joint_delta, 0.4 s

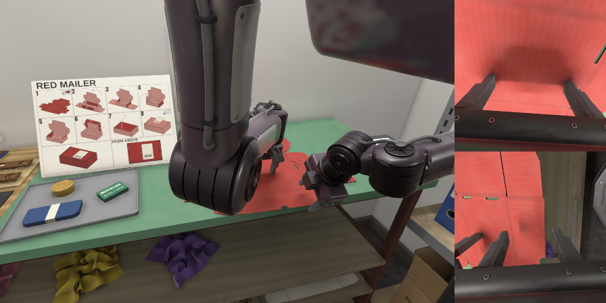R joints 1 28 -82 104 60 -60 -61, 291 -53 33, 50 -2 -86, -86 4 -50, 62. L joints 2 3 -37 83 17 -70 20, 449 33 17, 27 0 -96, 2 100 0, 100. Torso joints 927. Base. Camera -144 271 434, 85 -21 -48, -24 -97 0

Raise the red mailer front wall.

R496490549465419508550500 L498496509478494517501500 T499 B500500500
